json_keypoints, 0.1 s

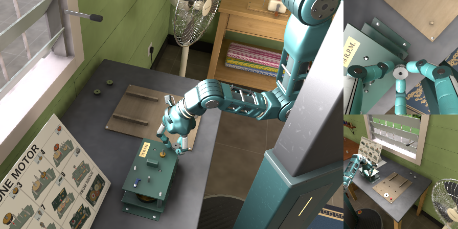R 152 271 97, 0 -1 -100, -51 -86 0, 26, tips 0 -22 152, 18 10 151, -19 11 152. Base. Camera -434 617 892, 63 -34 -70, -40 -91 9
{"arm": {"points": [151.8, 271.6, 216.7, 163.9, 290.6, 96.6, 140.6, 251.0, 96.8], "thumb": [0.0, -21.7, 151.9], "index": [17.8, 10.3, 151.3], "middle": [-18.6, 10.8, 151.9]}, "base": [0.0, 0.0, 0.000]}

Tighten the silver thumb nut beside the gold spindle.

{"arm": {"points": [151.9, 271.1, 216.0, 163.6, 289.6, 96.0, 140.2, 252.1, 96.0], "thumb": [0.0, -18.9, 152.4], "index": [16.1, 8.9, 152.7], "middle": [-19.6, 11.0, 152.4]}}
